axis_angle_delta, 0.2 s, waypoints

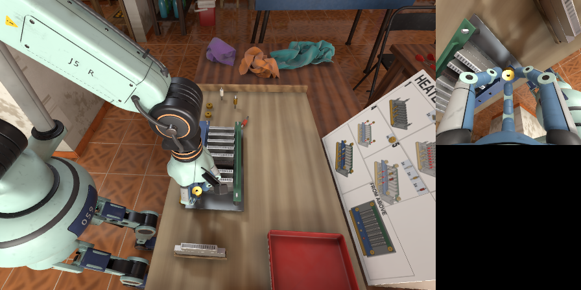R 407 -4 97, 0 0 -100, -95 -30 0, 26, tips 0 -21 146, 18 10 146, -19 10 146. Base. Camera 488 -250 566, -6 63 -77, 100 5 -3

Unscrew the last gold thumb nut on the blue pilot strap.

position: 0.0 0.0 -0.5; rotation: 0.00 0.00 -1.00 6.0; thumb: 0.0 0.0 0.0; index: 0.0 0.0 0.0; middle: 0.0 0.0 0.0
base: 0.0 0.0 0.0
